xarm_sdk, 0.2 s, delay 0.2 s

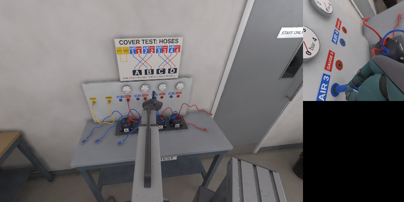R 351 -723 1066, 65 -68 -33, -74 -47 -49, 6, tips 19 46 119, 20 61 122, 4 74 123, -12 74 119, -28 76 107. Base. Head -64 35. Camera -11 93 1696, 36 -74 -58, -90 -43 0
arm.set_servo_cartesian([350.9, -723.3, 1065.9, -124.1, -54.0, -107.4])
arm.set_gripper_position(59)
arm.move_thumb(19.5, 45.9, 118.8)
arm.move_index(20.0, 60.6, 122.1)
arm.move_middle(4.2, 74.1, 122.5)
arm.move_ring(-12.2, 74.2, 119.3)
arm.move_little(-27.7, 76.4, 107.4)
base.move(0.0, 0.0, 0.0)
head.move(-64.3, 35.2)

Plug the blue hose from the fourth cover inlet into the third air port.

arm.set_servo_cartesian([357.3, -731.0, 1065.6, -123.9, -54.1, -107.3])
arm.set_gripper_position(0)
arm.move_thumb(29.7, 46.0, 121.0)
arm.move_index(20.1, 42.3, 115.8)
arm.move_middle(4.3, 73.7, 122.3)
arm.move_ring(-12.1, 73.6, 119.3)
arm.move_little(-27.3, 76.0, 107.5)
